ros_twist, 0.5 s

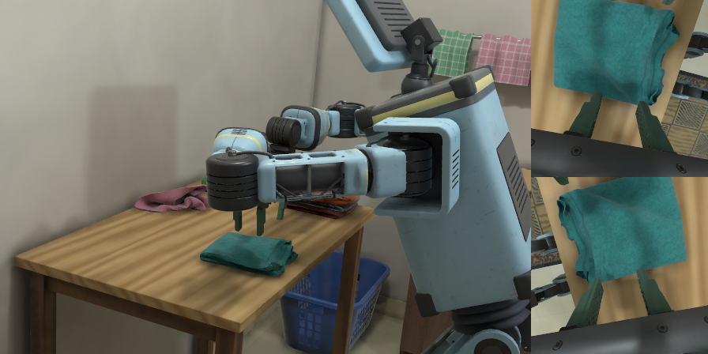R 438 -12 908, 0 20 -98, 100 0 0, 46. L 432 123 908, 0 -19 -98, -100 -1 0, 46. Base. Camera -212 1579 1461, 37 -89 -26, -91 -41 8

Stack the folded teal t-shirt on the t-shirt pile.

right_twist: {linear: {x: 0.088, y: 0.004, z: -0.025}, angular: {x: 0.03, y: 0.09, z: 0.00}}
right_gripper: {position: 0.046}
left_twist: {linear: {x: 0.080, y: -0.002, z: -0.025}, angular: {x: -0.04, y: 0.08, z: 0.00}}
left_gripper: {position: 0.046}
cmd_vel: {linear: {x: 0.000, y: 0.000}, angular: {z: 0.000}}
